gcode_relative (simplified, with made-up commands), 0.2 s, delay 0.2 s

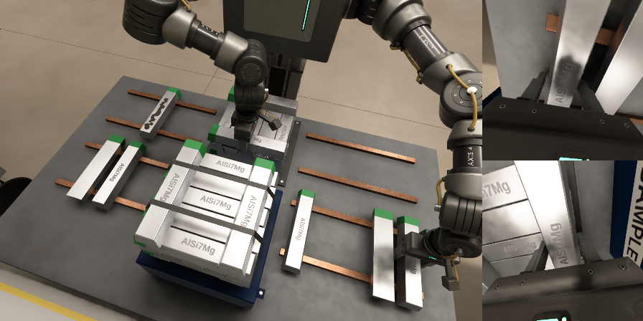R 428 -3 117, 0 0 -100, 100 -1 0, 54. L 612 521 25, 0 0 -100, -2 -100 0, 62. Base. Camera 936 121 788, -54 -15 -83, -29 96 2

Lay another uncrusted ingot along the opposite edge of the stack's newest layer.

T1 G91 G1 X0.2 Y-0.4 Z-0.5 A-0.1 B0.1 C0.0 S43.8
